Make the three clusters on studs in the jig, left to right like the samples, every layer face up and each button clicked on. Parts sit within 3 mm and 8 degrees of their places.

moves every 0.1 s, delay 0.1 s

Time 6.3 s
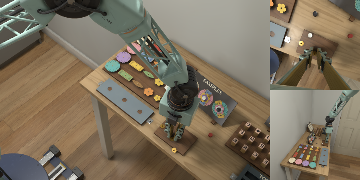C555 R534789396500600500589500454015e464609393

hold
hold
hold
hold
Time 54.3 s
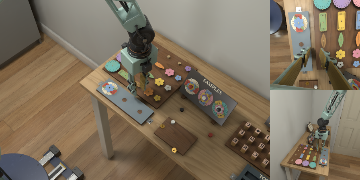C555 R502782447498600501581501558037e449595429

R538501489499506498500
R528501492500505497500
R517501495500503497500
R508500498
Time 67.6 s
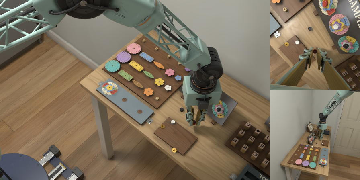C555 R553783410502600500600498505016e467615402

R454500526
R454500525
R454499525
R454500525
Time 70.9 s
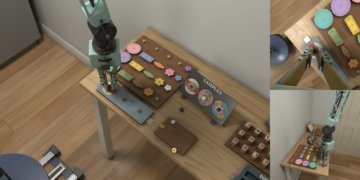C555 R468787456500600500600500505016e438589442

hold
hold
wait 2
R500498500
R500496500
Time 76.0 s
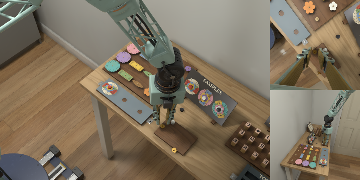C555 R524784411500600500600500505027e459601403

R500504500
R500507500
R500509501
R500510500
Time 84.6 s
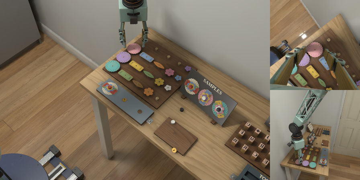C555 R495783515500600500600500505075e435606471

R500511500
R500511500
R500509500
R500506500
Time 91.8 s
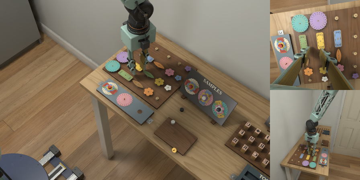C555 R500782479499600499583502555038e443600450

R519500543502487499500
R516500535502489499500
R511500527502491498500
R507501516502495498500
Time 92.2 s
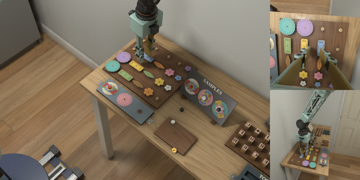C555 R508782497498600498571502570038e444607459

R504500507502498499500
hold
R500500500
hold
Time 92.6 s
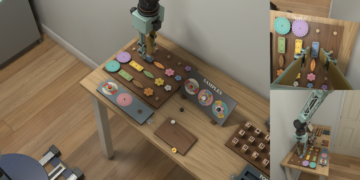C555 R510782501499600499568501574038e444609461

R500500500
hold
R500502500500499500500
R500504500500498500500
R500508500500498500500
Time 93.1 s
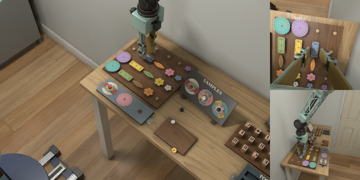C555 R510783501500600500567500574038e444609461

R500511500
R500512500
R500510500
R500506500
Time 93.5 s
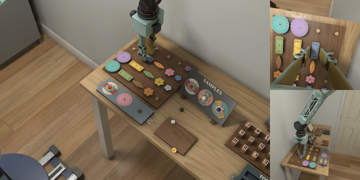C555 R510787501499600500566500575038e445612462

R500504500
hold
hold
R500500500500500500488
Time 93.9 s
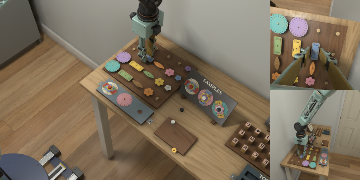C555 R510789501500600500566500575038e446613462

hold
hold
hold
hold
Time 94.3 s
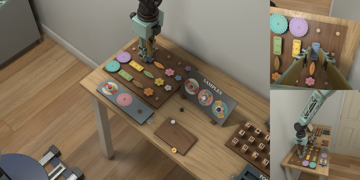C555 R510789501500600500566500575029e446613462

hold
R500496500500500500496
R500491500
R500486500
R499485498500501500500
R496489492500506500500
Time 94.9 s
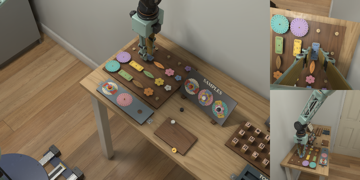C555 R510785501500600500566500575029e445611461

R493495485500511500500
R490498476500518500500
R487499469499524501500
R486500465499527501500
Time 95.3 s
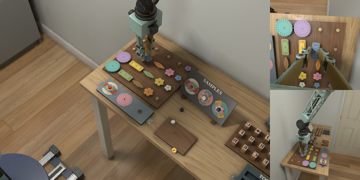C555 R507782496501600501577499564029e443605458

R485500464500527501500
R484500464499527501500
R484500463499527501500
R485500464499527501500
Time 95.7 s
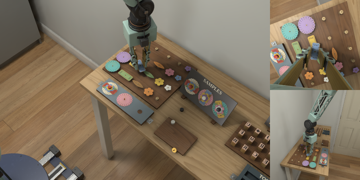C555 R501782481501600501596499529029e443599450

R485500464499527501500
R485500465499528501500
R485500465499528502500
R485500464499527501500
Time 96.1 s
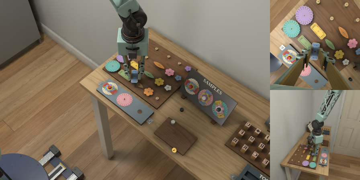C555 R494783466501600501599499489029e443594442

R485501464499527501500
R485503465499526501500
R486505468499524501500
R488507474499520501500
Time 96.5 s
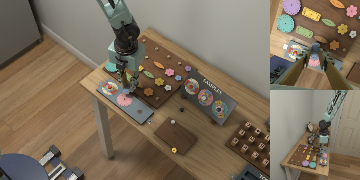C555 R488783451501600501587500451029e443590433

R491506480499516501500
R495505488499509501500
R498503494499504501500
hold
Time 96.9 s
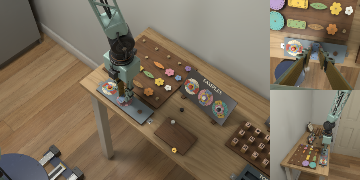C555 R484785442500600501573500432029e445590428

hold
hold
R500502500
R500503500
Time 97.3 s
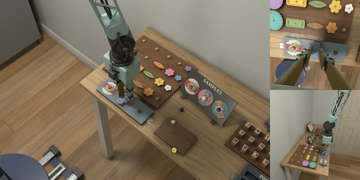C555 R484786441500600500572500431029e445590428

R500505500
R500506500
R500506500
R500504500
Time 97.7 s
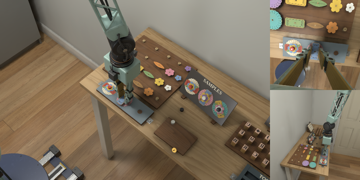C555 R484788441500600500573500431029e446592429

hold
R500501500
hold
hold
hold
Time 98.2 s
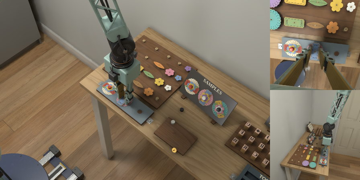C555 R484789441500600500573500431029e447593429

R500500500500500500510
R500500500500500500505
hold
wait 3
R500496500
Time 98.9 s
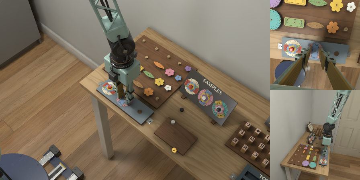C555 R484789441500600500573500431035e447593429

R500491500
R500486500
R500484501500502500494
R502488503500506500500
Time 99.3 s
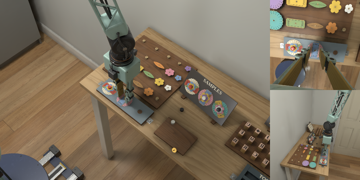C555 R484785441500600500572500431035e445590428

R504494505500511500500
R506500508500518500500
R507500511500523500500
R508500512500525500500
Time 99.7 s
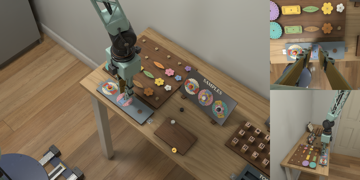C555 R486782444500600500557500418029e443588429

R509500512500526500500
R509500512500526500500
R509500512500526500500
R509500512500526500500
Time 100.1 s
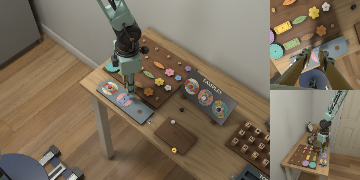C555 R490782449500600500522500403029e444590432

R509500512501527500500
R509500512501527499500
R509500512500526499500
R508500512500526500500
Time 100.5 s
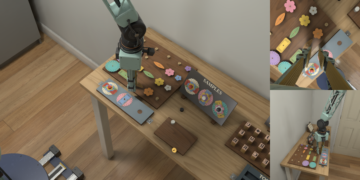C555 R494782454500600500483500401029e444592434

R508500512500526500500
R509500511501525499500
R507501511501524499500
R507501509501520499500
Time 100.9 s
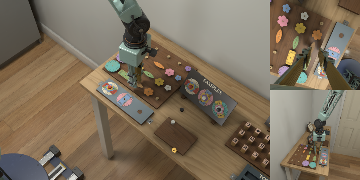C555 R497782459500600500448500414029e445594437

R505501507500515500500
R503500504500508500500
R502500502500504500500
hold
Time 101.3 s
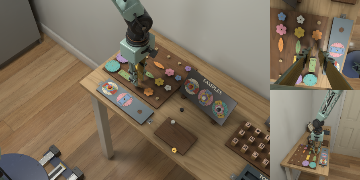C555 R499783461499600500433499426029e445595439

hold
hold
R500501500
R500504500
R500508500
